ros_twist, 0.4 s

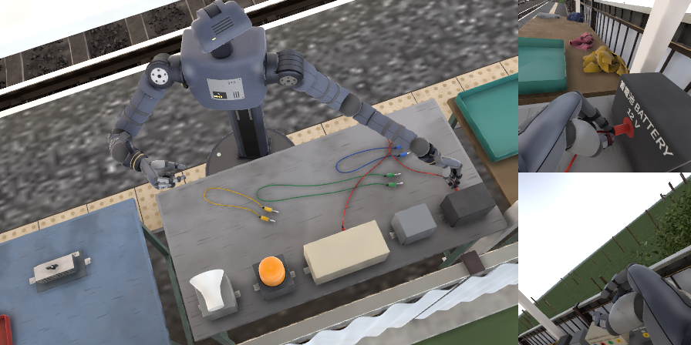R 496 -108 482, -11 99 -12, 97 13 20, 13, tips 15 27 125, 15 66 125, 6 44 74, -10 40 66, -22 39 60. L 362 858 48, 66 25 -71, 35 -94 0, 0, tips 15 -37 124, 17 -52 126, 6 -44 71, -10 -41 63, -21 -39 57. Base. Camera 1137 285 1930, -40 -9 -91, -3 100 -9

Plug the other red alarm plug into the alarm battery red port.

right_twist: {linear: {x: 0.000, y: 0.000, z: 0.000}, angular: {x: 0.00, y: 0.00, z: 0.00}}
right_gripper: {position: 0.013}
right_thumb: {thumb_x: 0.000, thumb_y: 0.000, thumb_z: 0.000}
right_index: {index_x: 0.000, index_y: 0.000, index_z: 0.000}
right_middle: {middle_x: 0.000, middle_y: 0.000, middle_z: 0.000}
right_ring: {ring_x: 0.000, ring_y: 0.000, ring_z: 0.000}
right_little: {little_x: 0.000, little_y: 0.000, little_z: 0.000}
left_twist: {linear: {x: 0.016, y: 0.003, z: -0.001}, angular: {x: 0.00, y: 0.00, z: 0.00}}
left_gripper: {position: 0.000}
left_thumb: {thumb_x: 0.000, thumb_y: 0.000, thumb_z: 0.000}
left_index: {index_x: 0.000, index_y: 0.000, index_z: 0.000}
left_middle: {middle_x: 0.000, middle_y: 0.000, middle_z: -0.007}
left_ring: {ring_x: -0.002, ring_y: 0.000, ring_z: -0.007}
left_little: {little_x: -0.001, little_y: 0.000, little_z: -0.004}
cmd_vel: {linear: {x: 0.000, y: 0.000}, angular: {z: 0.002}}
